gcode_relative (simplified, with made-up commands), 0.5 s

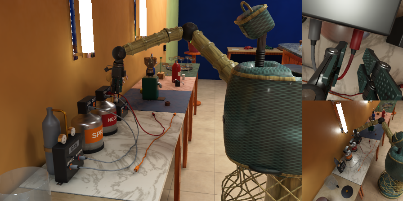R 826 -314 270, 11 -2 -99, -14 -99 0, 30. Base. Camera 400 1463 722, 11 -95 -28, -99 -12 0

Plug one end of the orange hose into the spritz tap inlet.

G91 G1 X-76.4 Y-48.0 Z16.0 A0.1 B-0.1 C-16.7 S30.4
